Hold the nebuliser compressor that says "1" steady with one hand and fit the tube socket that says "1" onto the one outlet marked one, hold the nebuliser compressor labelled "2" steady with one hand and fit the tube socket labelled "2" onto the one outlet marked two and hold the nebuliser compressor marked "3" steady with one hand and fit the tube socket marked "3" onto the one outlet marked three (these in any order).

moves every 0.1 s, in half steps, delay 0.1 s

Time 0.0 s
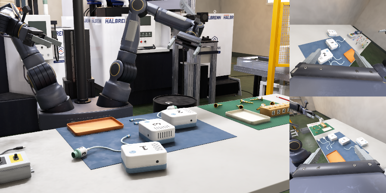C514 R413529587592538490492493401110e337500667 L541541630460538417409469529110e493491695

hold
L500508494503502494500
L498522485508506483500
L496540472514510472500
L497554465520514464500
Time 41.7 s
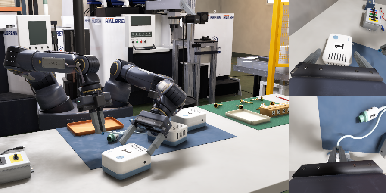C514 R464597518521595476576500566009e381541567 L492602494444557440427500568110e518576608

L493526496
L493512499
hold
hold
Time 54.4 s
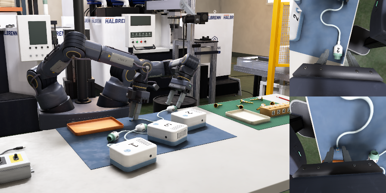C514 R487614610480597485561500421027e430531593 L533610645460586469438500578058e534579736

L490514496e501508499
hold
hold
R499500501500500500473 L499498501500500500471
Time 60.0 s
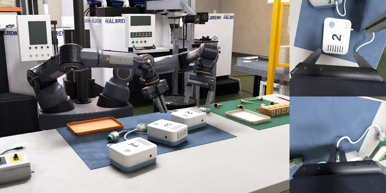C514 R522604608536593495576474560009e427541585 L555596600479596483437500577110e556558686

Le500498492
hold
hold
hold
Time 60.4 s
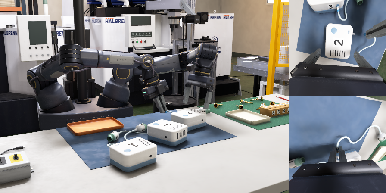C514 R522604608536593495576474560009e427541585 L554595597479596484438500578110e556557682

hold
R499498499 L497504500
R500500497 L497512500
R504504493 L494528500
R507506490 L493540499e504530501
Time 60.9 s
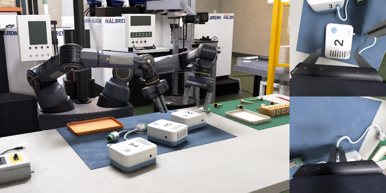C514 R522605608536593495576474560009e427541585 L554597597479596484438500578110e556559682

R509504487 L493548499
R509504487500500500500 L494548497
R509506487 L494542497
R508504488 L494530497499500499460
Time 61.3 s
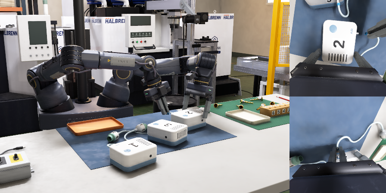C514 R524606605536593495576474560009e428542585 L553606596479596484438500578110e556563683

R505502491 L496516502499500499460
R504500496 L497502503500500500460
hold
L497498500500500500460
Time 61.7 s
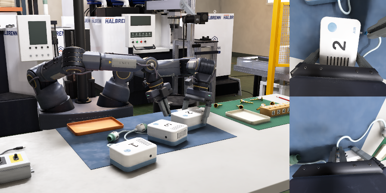C514 R526607603536593495576474560009e429544585 L553611596480596483438501578106e557565683

R497498500 L497498500499500499490
L497498500500500500490
L497498500500500500490
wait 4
R500498500501500501500
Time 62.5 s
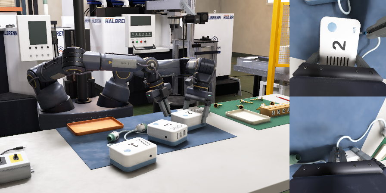C514 R526607603536593495576474560009e429544585 L553611596480596483438500578100e557565683

R500498497501502501500
R501498496
R503498494
R504498496
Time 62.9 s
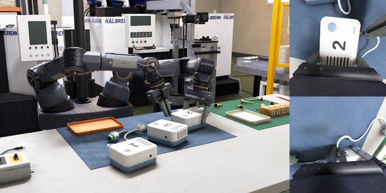C514 R527607602535594495576475559009e430544586 L553611596480596484438500578100e557565683

R503498497
R501498496
R500498494
R502498491499500499500 L496498502500502500500
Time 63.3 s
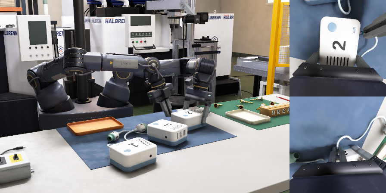C514 R527607601535594495576474559009e431545586 L553611596479596483438500578100e557565683

R505498488 L494498503500504500500e500508500
R505496486497502497500 L493498505e501512496
R506496484e504508501 L492500506501506501500e503506497
R506496481e506508500 L490500508501508501500e500500497
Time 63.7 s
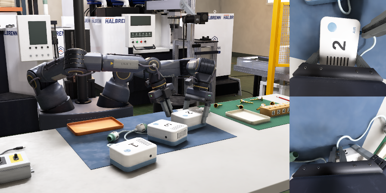C514 R528607600535594495576475559009e431545586 L553610596480596483438500578100e557566683

R508496480496502496500e504508501 L489500509501510501500e501502499
R509496478 L488500510501512501500e500502500
R506494481 L486500512e500504500
L486500512503514503500
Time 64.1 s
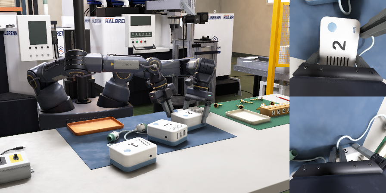C514 R529607598535594496576475560009e432547586 L553611596480596483438500578100e557566683

L486500512503512503500
R502496489 L489500509501510501500
R500498494497502497500 L492498506500506500500
R499498501499500499500 L494498503500502500500
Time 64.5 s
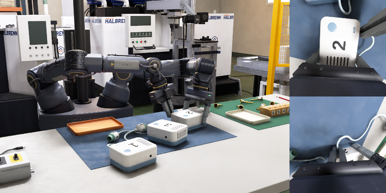C514 R529607598535594495576475560009e431547586 L553611596480596483438500578100e557566683

R497498506500500500500 L499498501500500500500
R496498507 L500498500499498499500
hold
R496498504 L497498500499498499500
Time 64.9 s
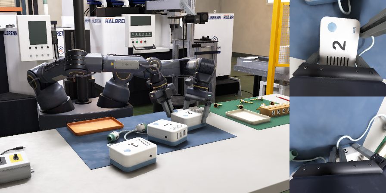C514 R529607599535593495576475559009e432546587 L553611596480596483438500578100e556565683

R497498503
L497498500500500500500
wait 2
R497498503500500500515 L497498500500500500510
hold
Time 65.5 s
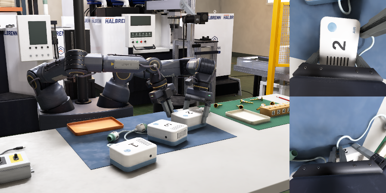C514 R529607599535594495576475559009e432546587 L553611596479596483438500578100e556565683

hold
hold
hold
hold
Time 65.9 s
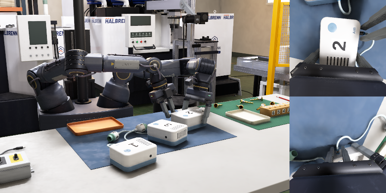C514 R529607599535594495576475559024e432546587 L552611596479596483438500578110e557565683

R497496500 L497496503
R490486502 L499488504
R483472506 L500478503
R475454512 L502460504e500486494
R470442518 L502444504e498478496
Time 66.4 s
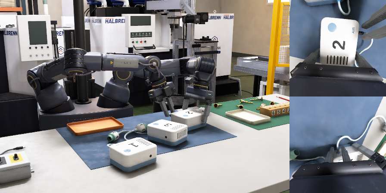C514 R527603600535594495576475559024e429543586 L553608596479596484438500578110e556563683

R463428523 L503428508e496464499
R460428526 L499418513e494460500
R473454518 L479420529e492462517
R489482509 L455428546e490464537
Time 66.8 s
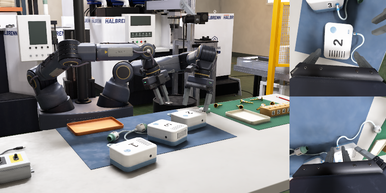C514 R521591603535594495576475559024e425536586 L553595598479596483438500578110e556558683

L447444552e487460547
L454458545e481450548
L470476527500500500500e484460532
L486490512
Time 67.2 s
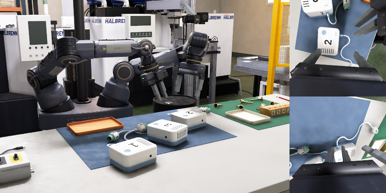C514 R520589605535594495576475559024e424534586 L545583607480596483438501578110e553549691

hold
hold
R457486496500500500529e467492480 L497498500
R419474491500500500540e431478466
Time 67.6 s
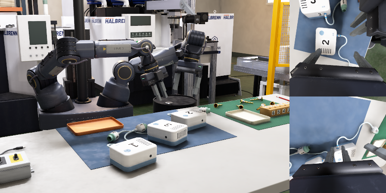C514 R520589604535594495576475559024e424534586 L544582608480596483438501578110e552546693

R399468486500500500540e409468466
R399470489500500500540e408468473
R399472489500500500540e407470477
R403474490500500500540e410474483
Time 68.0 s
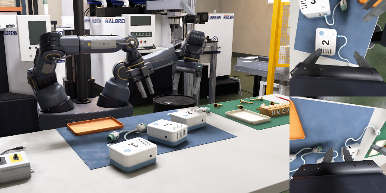C514 R502584602535593495576475559040e407529580 L543582608480596483438500578110e552546693

R437482494501500501540
R473492500501500501540
R496498502501500501527
hold
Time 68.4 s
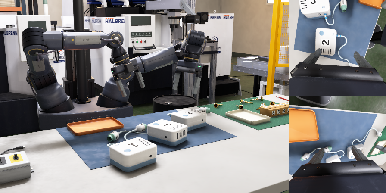C514 R489580601535593495576474559104e395525577 L543582608480596483438500578110e552546693

hold
hold
hold
hold
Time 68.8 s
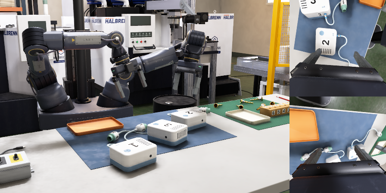C514 R489580601535594496576474559110e395525577 L543582608480596483438500578110e552546693

hold
hold
hold
hold
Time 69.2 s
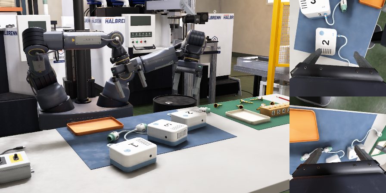C514 R489580601535594496576474559110e395525577 L543582608480596483438500578110e552546693

done
